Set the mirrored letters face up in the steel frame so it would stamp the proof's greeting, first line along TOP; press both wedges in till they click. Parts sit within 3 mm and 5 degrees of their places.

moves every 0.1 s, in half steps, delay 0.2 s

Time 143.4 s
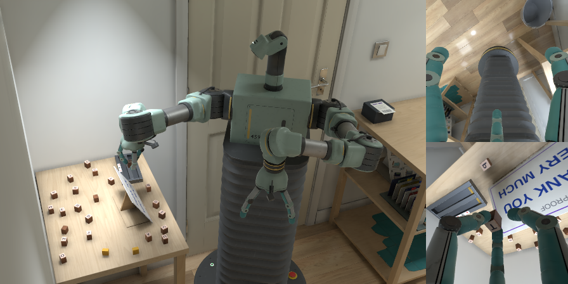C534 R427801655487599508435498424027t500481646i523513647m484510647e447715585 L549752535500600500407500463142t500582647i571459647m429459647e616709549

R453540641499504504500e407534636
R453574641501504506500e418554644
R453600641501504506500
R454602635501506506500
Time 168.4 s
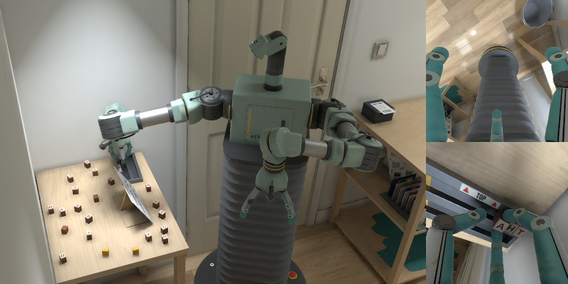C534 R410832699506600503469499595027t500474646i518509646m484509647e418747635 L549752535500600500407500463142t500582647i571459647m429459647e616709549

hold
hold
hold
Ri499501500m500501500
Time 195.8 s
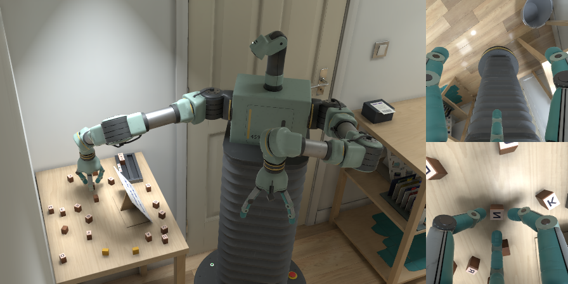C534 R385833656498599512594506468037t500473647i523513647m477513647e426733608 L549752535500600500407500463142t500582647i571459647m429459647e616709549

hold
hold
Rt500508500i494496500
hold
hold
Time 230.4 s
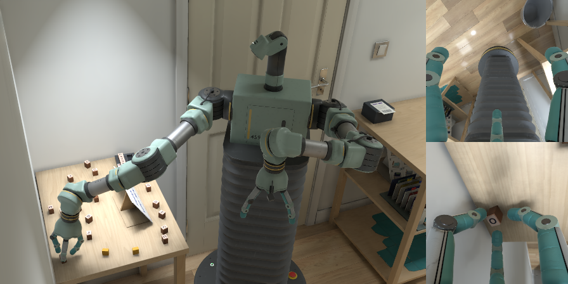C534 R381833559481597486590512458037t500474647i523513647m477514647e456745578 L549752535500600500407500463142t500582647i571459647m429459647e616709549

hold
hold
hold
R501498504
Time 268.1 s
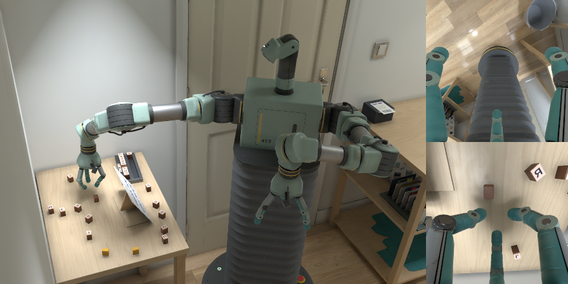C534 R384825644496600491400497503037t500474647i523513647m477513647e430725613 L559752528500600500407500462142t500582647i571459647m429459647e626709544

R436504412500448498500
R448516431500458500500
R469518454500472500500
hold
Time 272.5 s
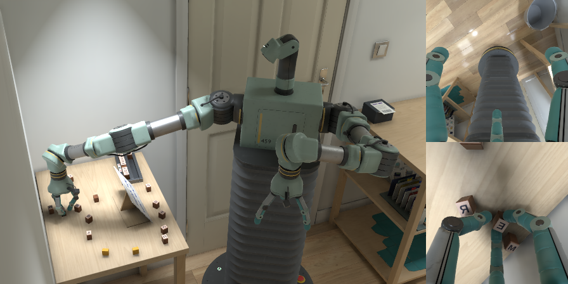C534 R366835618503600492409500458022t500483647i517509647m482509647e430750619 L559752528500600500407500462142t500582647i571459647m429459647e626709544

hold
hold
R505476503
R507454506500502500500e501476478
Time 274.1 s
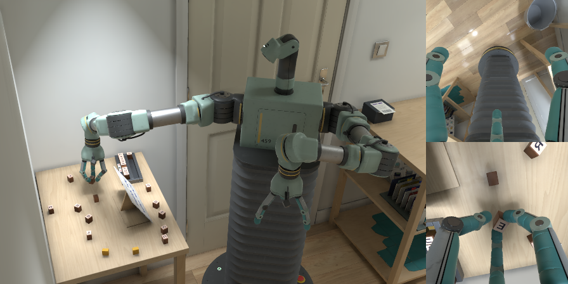C534 R390823657494599485406500534021t500483647i517509647m483510647e429732616 L559752528500600500407500462142t500582647i571459647m429459647e626709544

R579498624495572503500
R579498624497572503500
R579496624497572503500
R578498620497570505500
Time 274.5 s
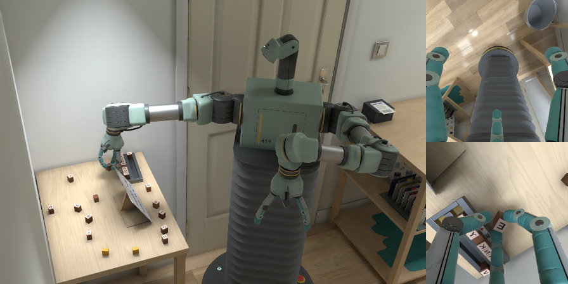C534 R403823679486598486430500572021t500483647i517509647m483510647e425732629 L559752529500600500407500462142t500582647i571459647m429459647e626709544

R564502600497558505500
R547506572499542504500
R526506541500522502500
R513502517
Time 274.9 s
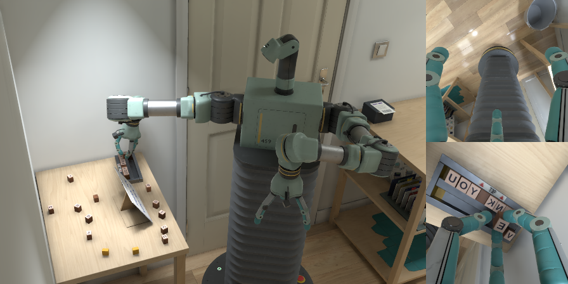C534 R416824700478597491466501594021t500483647i517509647m483510647e424733645 L559752529500600500407500462142t500582647i571459647m429459647e626709544

R503498505500502500500
R502498500
hold
R503498503500498502500
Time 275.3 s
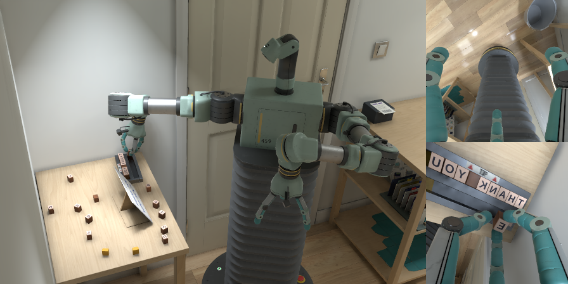C534 R419825705476597493476501597021t500483647i517509647m483510647e424734649 L559752528500600500407500462142t500582647i571459647m429459647e626709544

R505498505493492511500
R507502506487486520500
R506514508488486518500
R503526507493492511500
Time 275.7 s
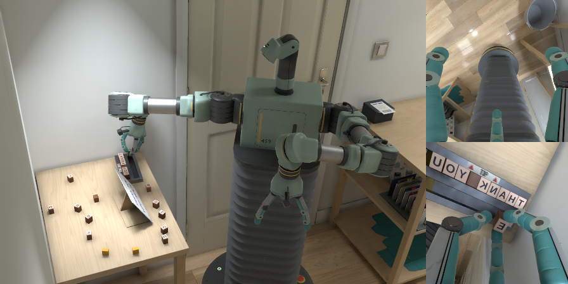C534 R419825705474596491473502596021t500483647i517509647m483510647e424734651 L559752528500600500407500462142t500582647i571459647m429459647e626709544

R501528506
R501522504
R503510505
hold
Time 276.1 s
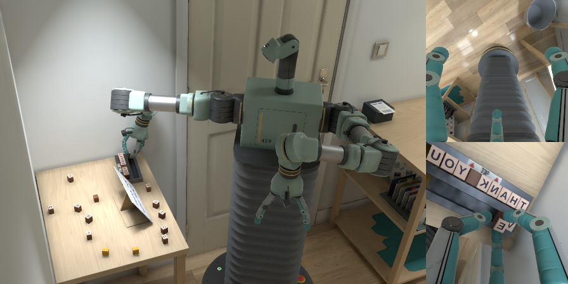C534 R419829706468594485468504595021t500483647i517509647m483510647e424735659 L559752529500600500407500462142t500582647i571459647m429459647e626709544

R503500503501500496500
R502500502502500492500
R498502502505500487500
R494502501506500481500
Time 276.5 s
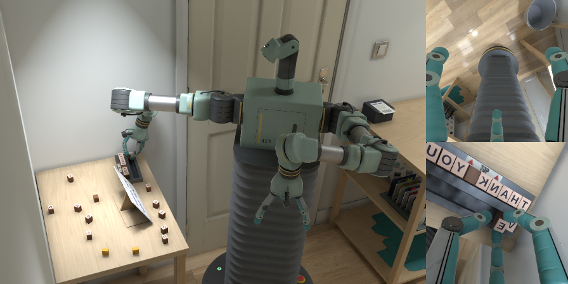C534 R420830707469594486468504595021t500483647i517509647m483510647e425735660 L559752528500600500407500462142t500582647i571459647m429459647e626709544

R494502501506500481500
R493502503506500483500
hold
hold
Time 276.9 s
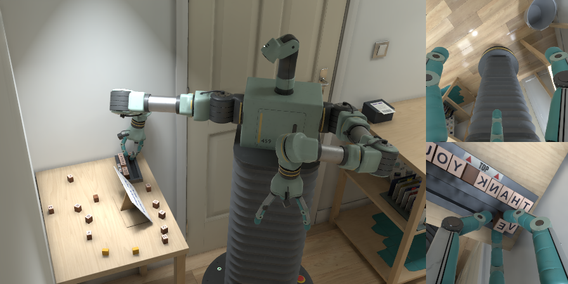C534 R419831707479597489469504595021t500483647i517510647m483510647e424734657 L559752528500600500407500462142t500582647i571459647m429459647e626709544

hold
hold
hold
hold
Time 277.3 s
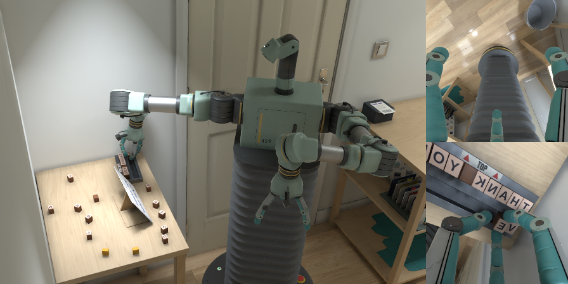C534 R418832707482598490469504595021t500483647i517510647m483510647e424734656 L559752529500600500407500462142t500582647i571459647m429459647e626709544

R500500500
hold
hold
R500498502i500499500m501500500
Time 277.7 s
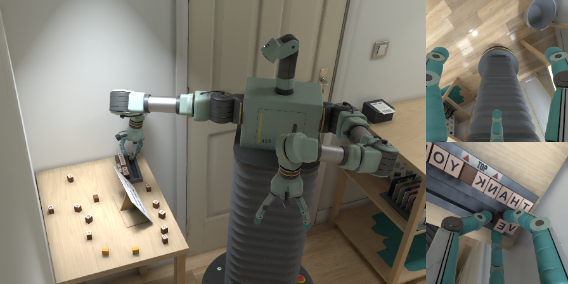C534 R418832707482598490469504595022t500483647i517510647m483510647e424734656 L559752528500600500407500462142t500582647i571459647m429459647e626709544

Ri500499499m502500500
Rm503500500
Ri502500499m496503500
Ri502502500m492506500
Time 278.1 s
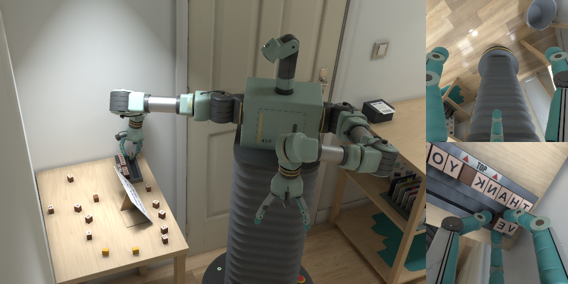C534 R418832707482598490469504595022t500483647i518509647m482509647e424734656 L559752528500600500407500462142t500582647i571459647m429459647e626709544

Ri503503500m491506499
Ri501502501m490506499
Ri500501501m490506500
Ri499500502m493503502
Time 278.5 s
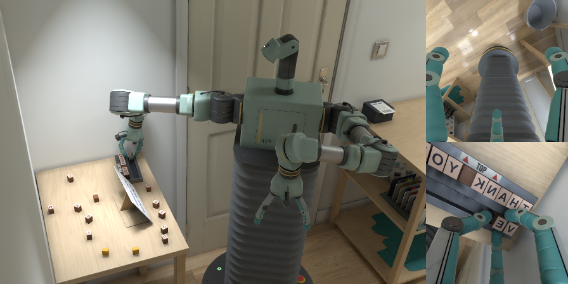C534 R418832707482598490469504595028t500483647i520511646m477513646e424734656 L559752528500600500407500462142t500582647i571459647m429459647e626709544

Ri499499502m498500503
Ri499499501m507494502
Rm507493502
Ri500500499m507493502
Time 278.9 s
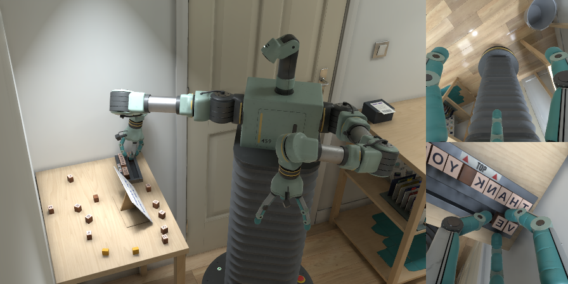C534 R418832707482598491469503595031t500482647i519511649m472515646e424734656 L559752528500600500407500462142t500582647i571459647m429459647e626709544

Rm508494501
Rm505498500
Rm500502499
Ri500500499m493508498
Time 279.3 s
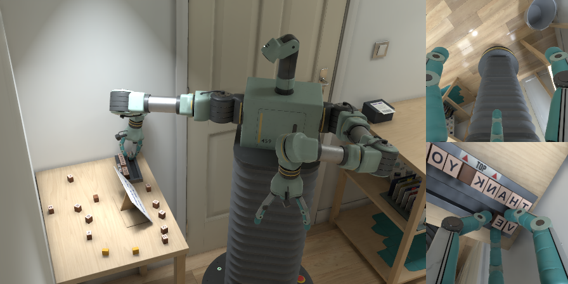C534 R418832707482598491469503595023t500482647i519511648m482507648e424734656 L559752528500600500407500462142t500582647i571459647m429459647e626709544

R502496500m494509498
R502478502m494508498
R503460497500498500500m492506499
R498458473500484500500m498500501
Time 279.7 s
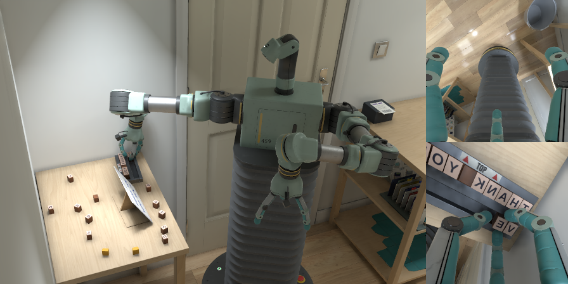C534 R418832707482598490469504595027t500482647i519510647m478514646e424734656 L559752528500600500407500462142t500582647i571459647m429459647e626709544

R491470441500464498500i501501500m501497501
R472486404502432498500m503496501
R455494379503406497500
R441496368505390497500
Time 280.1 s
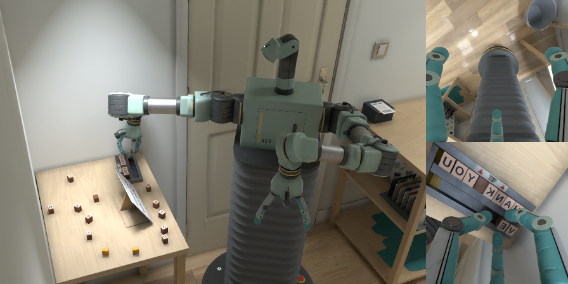C534 R417826700484598488457504590030t500482647i519511647m475515646e424733649 L559752529500600500407500462142t500582647i571459647m429459647e626709544

R435496371505384497500
R432496374504384499500m501500500
R431498376504384501500
R431498376504386501500
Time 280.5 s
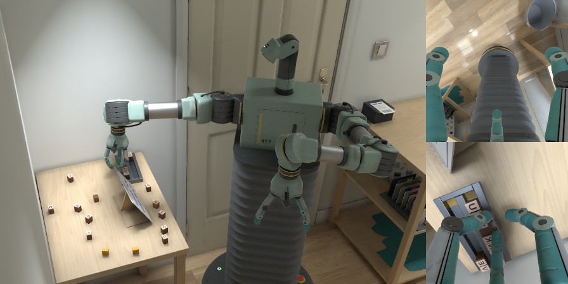C534 R407826677496599485410503544029t500482647i520511647m476513646e425730632 L559752528500600500407500462142t500582647i571459647m429459647e626709544

R431496376503386503500
R431496376503386503500
R431496376503384505500
R432496374503384505500
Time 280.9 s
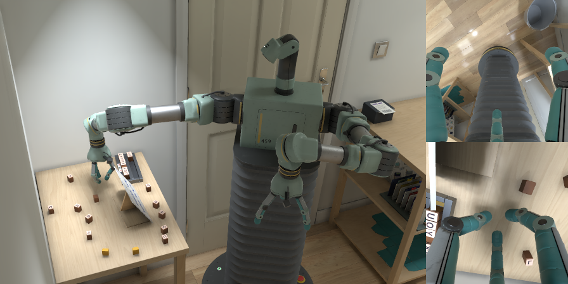C534 R394826655505599488403502475028t500482647i520511647m477514646e428729619 L559752528500600500407500462142t500582647i571459647m429459647e626709544

R435498379503388507500
R448506400501408506500
R463514428501434504500
R482512463500464502500
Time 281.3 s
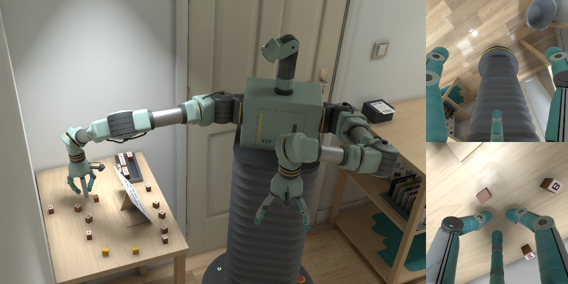C534 R382826633509599495443501418028t500482647i520511647m477514646e431730611 L559752528500600500407500462142t500582647i571459647m429459647e626709544

R493504486
hold
R502496502500500502500
hold
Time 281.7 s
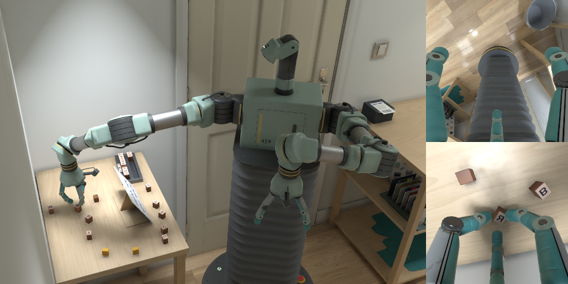C534 R378828626509600497463501407028t500482647i520511647m477514646e431734610 L559752528500600500407500462142t500582647i571459647m429459647e626709544

hold
Rt500491500i503502500
hold
hold
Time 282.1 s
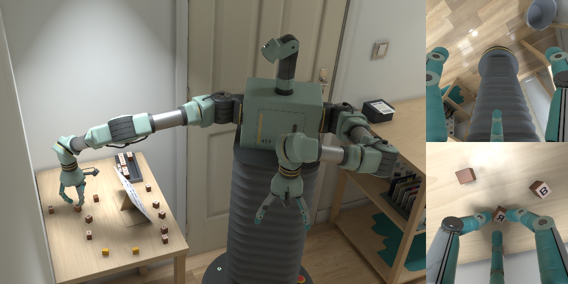C534 R378828626509600497463501407029t500482647i520511647m477514646e431734610 L559752528500600500407500462142t500582647i571459647m429459647e626709544

hold
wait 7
R505494503
hold
hold
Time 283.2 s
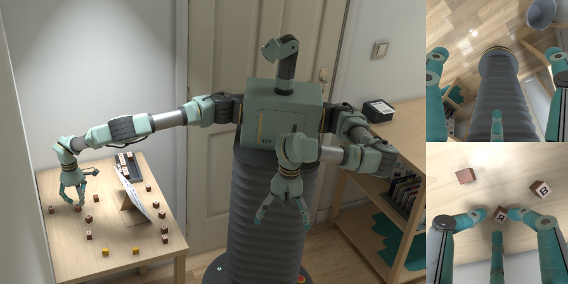C534 R378828626509600497463501407037t500474647i523513647m477514646e431734610 L559752528500600500407500462142t500582647i571459647m429459647e626709544

hold
hold
R502512500500498500500
R500526502498496502500
R500534502
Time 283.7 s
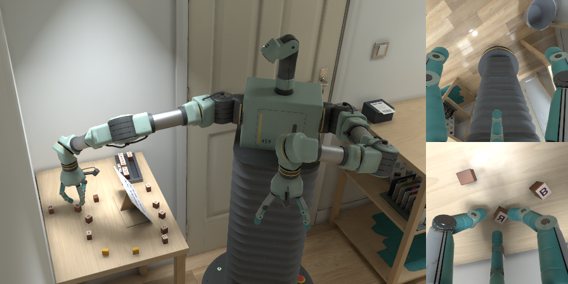C534 R378828626509600497463501407037t500474647i523513647m477514646e432734610 L559752528500600500407500462142t500582647i571459647m429459647e626709544

R502530502
R503518503
hold
hold
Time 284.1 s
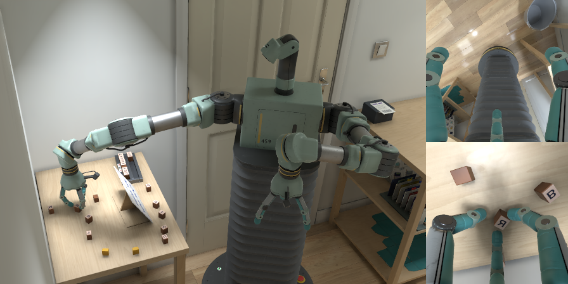C534 R378834626508600497465500406037t500474647i523513647m477514646e431738611 L559752528500600500407500462142t500582647i571459647m429459647e626709544

hold
Ri494496500m506496501
R502496500
hold
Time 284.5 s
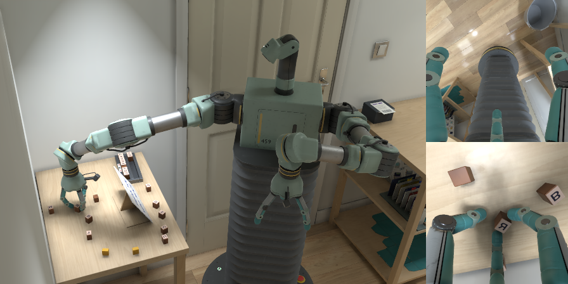C534 R378835626508600496465500407036t500474647i523513647m477513646e431739612 L559752528500600500407500462142t500582647i571459647m429459647e626709544

hold
Ri497499499m503499499
Ri496499498m504498498
Ri495499498m506498497
